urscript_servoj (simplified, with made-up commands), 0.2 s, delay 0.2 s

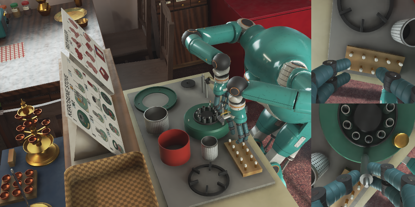R joints 132 18 -70 89 101 -96 -115, 371 149 170, 0 0 -100, -81 -58 0, 9, tips 0 -12 145, 12 14 146, -12 15 147. L joints 144 109 -99 120 -70 96 -42, 400 370 199, -1 0 -100, 14 -99 0, 35, tips 0 27 145, 12 -26 146, -12 -26 147. Torso joints 358. Base. Camera 892 1426 1245, -14 -79 -60, -96 26 -11
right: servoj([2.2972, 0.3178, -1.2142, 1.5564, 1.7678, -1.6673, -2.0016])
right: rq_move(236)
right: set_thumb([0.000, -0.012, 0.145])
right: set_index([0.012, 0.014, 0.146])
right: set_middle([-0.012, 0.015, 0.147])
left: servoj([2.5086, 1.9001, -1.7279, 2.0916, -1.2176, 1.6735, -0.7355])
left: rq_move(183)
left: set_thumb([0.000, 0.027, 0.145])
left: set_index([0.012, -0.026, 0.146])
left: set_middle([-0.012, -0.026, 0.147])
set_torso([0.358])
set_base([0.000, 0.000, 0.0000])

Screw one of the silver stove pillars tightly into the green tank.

right: servoj([2.3258, 0.3269, -1.2480, 1.5546, 1.8004, -1.6384, -1.4052])
right: rq_move(255)
right: set_thumb([0.000, -0.005, 0.142])
right: set_index([0.012, 0.006, 0.144])
right: set_middle([-0.012, 0.008, 0.145])
left: servoj([2.5089, 1.9010, -1.7277, 2.0910, -1.2176, 1.6739, -0.7368])
left: rq_move(184)
